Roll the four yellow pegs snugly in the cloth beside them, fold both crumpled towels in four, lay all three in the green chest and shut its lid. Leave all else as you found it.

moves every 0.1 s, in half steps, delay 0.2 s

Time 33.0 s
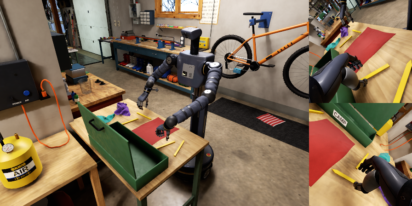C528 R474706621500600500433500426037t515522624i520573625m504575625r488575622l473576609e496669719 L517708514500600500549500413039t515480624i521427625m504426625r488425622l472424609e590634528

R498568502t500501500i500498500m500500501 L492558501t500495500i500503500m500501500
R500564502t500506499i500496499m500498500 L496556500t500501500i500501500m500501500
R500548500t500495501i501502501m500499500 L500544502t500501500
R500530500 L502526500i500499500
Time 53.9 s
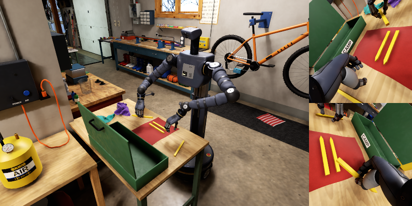C528 R475707588500600500485500401009t515532624i520557625m504555626r487554621l473551609e485670690 L533708538500600500600500508035t515478625i521429625m504428625r488428622l472426609e629626520

R548506475500532500500 L521502449500528498500
R547506473500530500500 L519504450500526500500
R547506471500530500500 L519508452500526500500
R549510468500530500500 L519508452500528500500
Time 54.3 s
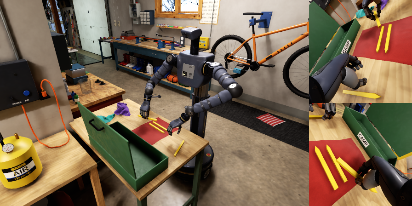C528 R485708583500600500462500407009t515532624i520557625m504555626r487554621l473551609e493677683 L538708527500600500599500487035t515478625i521429625m504428625r488428622l472426609e630620520

R549512468500530500500 L519510454500530500500
R547514469500530500500 L517510454500528500500
R545514469500530500500 L514512458500526500500
R541516471500526500500 L510512463500524500500
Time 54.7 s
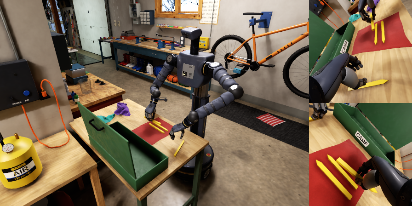C528 R496710576500600500442500418009t515532624i520557625m504555626r487554621l473551609e503683673 L542710516500600500595500468035t515478625i521429625m504428625r488428622l472426609e631625521

R530512479500518500500 L507508473500518500500
R517506486500510502500 L504504483498510502500
R508502495500504502500 L501502494498506502500
R502500500500502500500 L502500500500502500500
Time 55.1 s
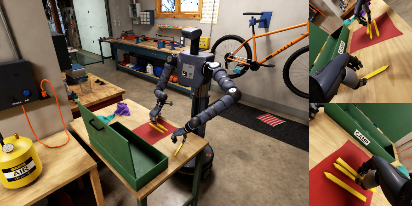C528 R503713570500600500429500430009t515532624i520557625m504555626r487554621l473551609e511685666 L544712509500600500589501453035t515478625i521429625m504428625r488428622l472426609e629629521

L500500502
Rt499515495i500492497r500499500
hold
hold
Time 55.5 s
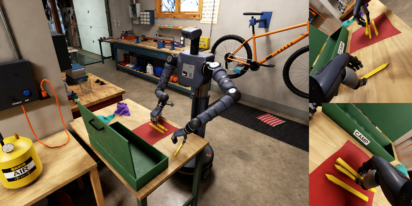C528 R504713570500600500428500430009t515532624i520557625m504555626r487554621l473551609e511685665 L544713509499600500588501453035t515478625i521429625m504428625r488428622l472426609e629630521

R500502500500498500500 L500502500
R500504498500496500500 L500506500
R498510496500494500500 L500514500
R498512496500490500500 L498518500498500498500
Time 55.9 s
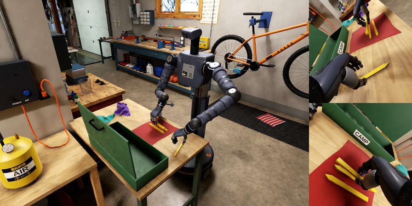C528 R504713570500600500429500430009t515532624i520557625m504555626r487554622l473551609e511685665 L544713509500600500588501453035t515478625i521429625m504428625r488428622l472426609e629630521

R498516496500488500500 L498522500
R498516498500488500500m501492496r501498499 L498524500
R498518500500490498500 L500526500
R498518500500494498500 L500524500
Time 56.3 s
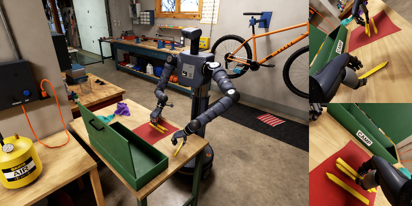C528 R503716569500600500435500424009t515532624i520557625m504555626r487553621l473551609e509685667 L544718509500600499588499453035t515478625i521429625m504428625r488428622l472426609e627632522

R500516500 L500522500
R502514500t500515496r500499500 L500522500e488506501
R502510500 L500516500
R500506500 L500508500
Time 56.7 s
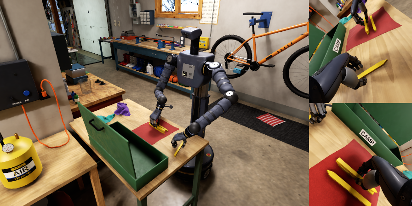C528 R503720569500600500437500422009t515531624i520556625m504554626r488553621l473551609e509685668 L544723509500600500588499453035t515478625i521429625m504428625r488428622l472426609e625635522

hold
hold
R500500500
hold
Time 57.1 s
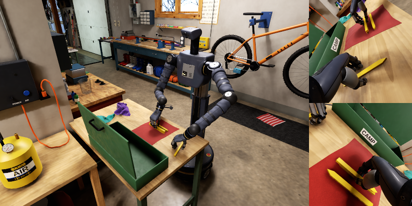C528 R503721569500600500437500422009t515531625i520556625m504554626r488553621l473551609e510685668 L544724509500600499588499453035t515478625i521429625m504428625r488428622l472426609e624635522

Rt500512497i500495498m500494497 L500500500t500495500i500503500m500504500r500505500l501505500
Rt500504499i500498499m500498499 Lt500494500i500504500m500505500r500506500
Rt500499500i500501500m500501500r500501500l500501500 Lt500494500i500504500m500505500r500506500l500505500
Rt500498500i500502500m500502500r500503500l500503500 Lt500495500i500504500m500505500r500506500l500505500
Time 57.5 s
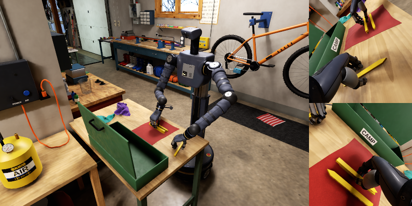C528 R503721569500600500437500422010t516531625i521557625m504555626r488553621l473551609e510685668 L544724508500600499588499453027t515474625i521432625m504432625r488433622l473430609e624635522

Rt500497500i500503500m500504500r500504500l500504500 Lt500495500i500504500m500505500r500506500l500505500
Rt500496500i500504500m500504500r500505500l500505500 Lt500495500i500504500m500505500r500506500l500505500
Rt500493499i500510500m500512499r500514500l500515500 Lt500495500i500504500m500505500r500506500l500505500
Rt500496499l500512500 Lt500495500i500504500m500505500r500506499l500505500
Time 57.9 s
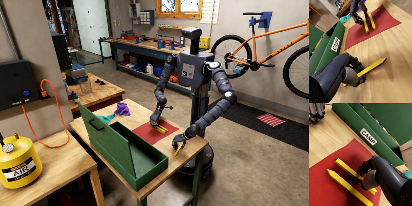C528 R503721569500600500437500422019t515527625i521561625m504559626r488558621l473556609e510685668 L544724508500600499588499453016t515468625i521436625m504438625r488440622l472436609e624635522

Rt500499500m500508500 Lt500495500i500504500m500505500r500506499l500505500
Rl500506500 Lt500500499i500504500m500505500r500501499l500505500
Lt500495499i500501500m500501500r500501500l500503500
Lt500489497i500503499m501501499
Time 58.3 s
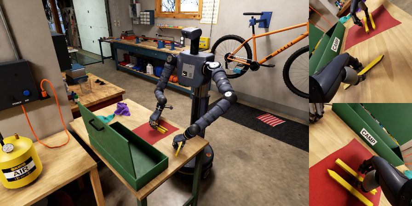C528 R503721569500600500437500422030t515524625i521569625m504569625r488569621l473569609e510685668 L544724509500600499588499453011t515467625i521440626m504442626r487444621l472443609e624635522

Lt501483495i500505498m501502498r500501500
Rl500501500 Lt501484494i500507497r500503499
Lt501484495i500508497m500505498l500501500
Lt500485495i499509497m500506498
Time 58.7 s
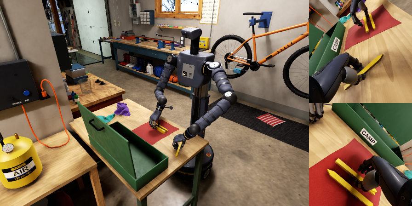C528 R503721569500600500437500422029t515524625i521569625m504569625r488569621l473571609e510685668 L544724508500600499588499453009t516464624i521439625m504441626r487444622l472443609e624635522

Lr501503499
hold
hold
hold
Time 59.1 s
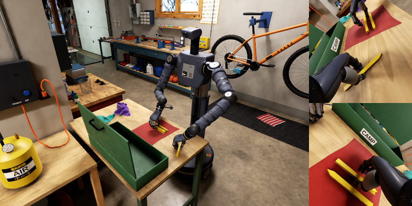C528 R503721569500600500437500422029t515524625i521569625m504569625r488569621l473571609e510685668 L544724508500600499588499453009t516464625i520439625m504442626r488445622l472444609e624635522

R500494500 L500490502
R500484502 L500476502
R498470502 L498458504
R498460504 L499448508500498500500
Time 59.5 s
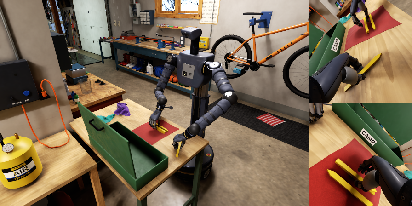C528 R503719569501600500437500422029t515524625i521569625m504569625r488569621l473571609e510685668 L544722509500600499588499453009t516464625i520439625m504442626r488445622l472444609e625634522

R497462506500498502500 L498454518500486500500
R493468511i500501500r500501500 L497466528502474500500
R490476519 L492472541502468500500
R485480528t500499500m500501500l500501500e480496522 L490476551500468500500e513456494
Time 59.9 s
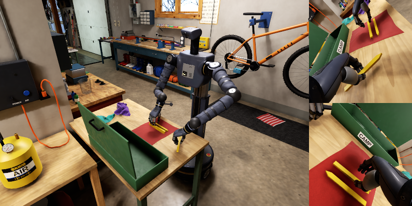C528 R502712570500600500438500422030t515524625i521569625m504569625r488569621l473571609e508684668 L543713512500600500592499462009t516464625i520439625m504442626r488445622l472444609e631628521

R484484534500498500500 L488480558500470500500t498485495
R482486536 L488484558502472500500
R484490540i500501500 L488488560502472500500e498484498
R483490542500498500500 L486490560502472500500e504512502
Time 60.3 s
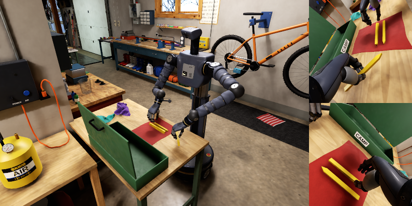C528 R499708577499600500438499421031t515524625i521570625m504570625r488570621l473572609e504683673 L541708524501600500599499483009t516464625i520439625m504442626r488445622l472444609e632619520

R481490544m500501500r500501500l500501500 L484492560500472500500e502530504
R479492551 L479492561500470500500
R478492555t500499500 L473494561500468500500
R478496555502498500500 L469498562500468500500
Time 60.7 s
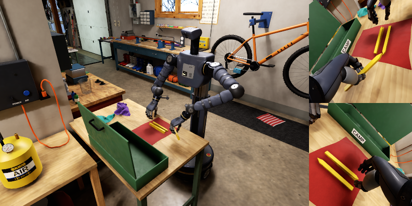C528 R495706587499600499439499421032t515524625i521570625m504571625r488571621l473573609e501682683 L537707537501600501600499504009t516464625i520439625m504442626r488445622l472444609e632624520

R480496553i500501500m500501500r500501500l500501500 L466500560500468500500
R481498550500498500500t500499500 L464502558500470502500
R483500546r500501500l500501500 L462504560500472502500
R485502546500498500500 L459508563500472500500e425542514
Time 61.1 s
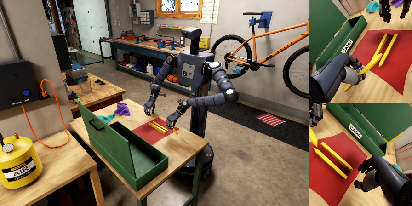C528 R490705598499600500440499420034t515523625i521571625m504571625r488572621l472574609e498680696 L530706550500600501596500527009t516464625i520439625m504442626r488445622l472444609e623633522

R485500548500496500500t500499500i500501500m500501500r500501500l500501500 L457510565500472500500e416542521
R485502550 L455512565500472500500e413546530
R485504548t500498500i500501500r500501500l500501500 L455514565500472500500e412546538
R489504545500498500500t500499500 L454516559500474498500
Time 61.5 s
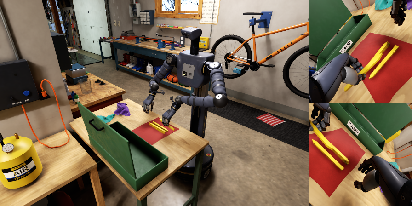C528 R487705609499600500442499419035t515522625i521572625m504572626r488573622l472574609e497676708 L521709564500600501589500546009t516464625i520439625m504442626r488445622l472444609e606643526

R490504539 L458516553498476500500
R493504529 L468514540498482500500
R496502519 L481508524500490500500
L491504511
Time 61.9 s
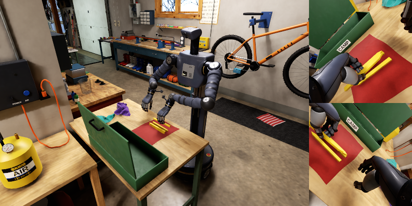C528 R485706618499600499443499418036t515521625i521573625m504572626r488573622l472575609e496671717 L511712576500600500579500562009t516464625i520439625m504442626r488445622l472444609e591652535

hold
L502500498500500500500
hold
hold
